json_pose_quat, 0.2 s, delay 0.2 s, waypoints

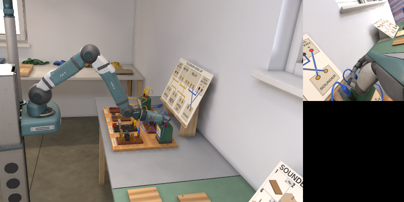R 711 -205 169, 92 29 -28, 30 -95 1, 0, tips 19 39 105, 19 52 107, 7 45 64. Base. Camera 38 -1443 755, 39 86 -33, 92 -39 7
{"arm": {"position": [0.711, -0.205, 0.169], "rotation": [0.089, -0.789, -0.126, -0.594], "gripper": 0.000, "thumb": [0.019, 0.039, 0.105], "index": [0.019, 0.052, 0.107], "middle": [0.007, 0.045, 0.064]}, "base": [0.000, 0.000, 0.000]}

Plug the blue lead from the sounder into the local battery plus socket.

{"arm": {"position": [0.709, -0.204, 0.169], "rotation": [0.091, -0.795, -0.125, -0.587], "gripper": 0.001, "thumb": [0.021, 0.060, 0.090], "index": [0.024, 0.031, 0.091], "middle": [0.007, 0.044, 0.065]}, "base": [0.000, 0.000, 0.001]}
